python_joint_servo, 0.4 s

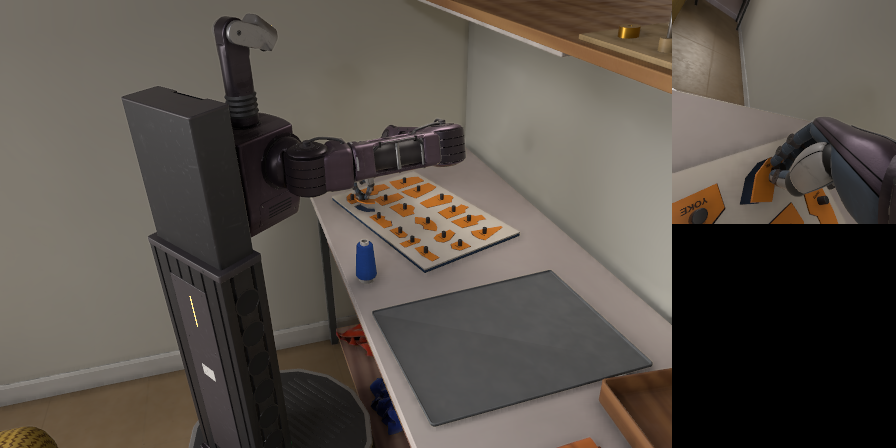R joints 89 31 -105 99 115 -46 -50, 431 18 53, 0 1 -100, -24 97 1, 4, tips 13 30 104, 20 46 105, 5 48 105, -9 35 47, -18 35 43. Torso joints 565. Base. Camera -646 -954 782, 61 62 -49, 68 -73 -8
arm.servo_j([1.550, 0.542, -1.841, 1.735, 2.009, -0.798, -0.878])
arm.gripper.move(0.004)
arm.move_thumb(0.013, 0.030, 0.104)
arm.move_index(0.020, 0.046, 0.105)
arm.move_middle(0.005, 0.048, 0.105)
arm.move_ring(-0.009, 0.035, 0.047)
arm.move_little(-0.018, 0.035, 0.043)
torso.move(0.565)
base.move(0.000, 0.000, 0.000)

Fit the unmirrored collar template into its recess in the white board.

arm.servo_j([1.532, 0.530, -1.837, 1.722, 2.008, -0.803, -0.903])
arm.gripper.move(0.000)
arm.move_thumb(0.014, 0.038, 0.102)
arm.move_index(0.019, 0.042, 0.104)
arm.move_middle(0.005, 0.044, 0.103)
